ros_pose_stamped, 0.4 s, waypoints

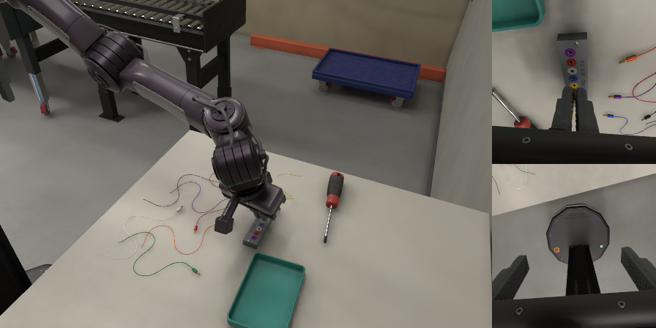R 307 10 316, 0 0 -100, 0 -100 0, 110. L 645 304 44, 0 42 -91, -100 1 0, 4. Camera 918 -193 624, -42 66 -63, 84 55 2
right_pose: {position: {x: 0.3074, y: 0.0104, z: 0.3156}, orientation: {x: 1.000, y: 0.000, z: -0.001, w: 0.001}}
right_gripper: {position: 0.1100}
left_pose: {position: {x: 0.6447, y: 0.3036, z: 0.0443}, orientation: {x: -0.688, y: 0.693, z: 0.153, w: 0.152}}
left_gripper: {position: 0.0042}

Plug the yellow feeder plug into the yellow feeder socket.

right_pose: {position: {x: 0.3075, y: 0.0105, z: 0.3155}, orientation: {x: 1.000, y: 0.000, z: 0.000, w: 0.001}}
left_pose: {position: {x: 0.6445, y: 0.3035, z: 0.0379}, orientation: {x: -0.688, y: 0.693, z: 0.152, w: 0.152}}
left_gripper: {position: 0.0000}
